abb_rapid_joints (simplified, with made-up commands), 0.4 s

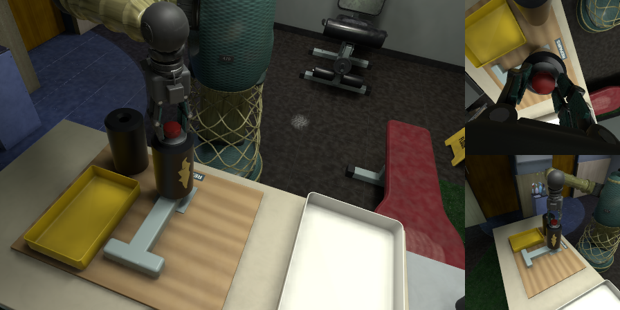R joints 114 27 83 75 110 99 -163, 847 -94 285, 0 0 -100, -53 85 0, 50. Torso joints 536. Camera 1414 44 778, -71 2 -71, -7 99 9
MoveAbsJ [114.1,27.0,83.1,75.4,109.7,99.4,-163.4], v10, fine, tool0;
g_MoveTo 50.1;
Set_torso [536.4];

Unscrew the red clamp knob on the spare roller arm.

MoveAbsJ [114.1,26.9,83.1,75.4,109.7,99.3,-163.4], v10, fine, tool0;
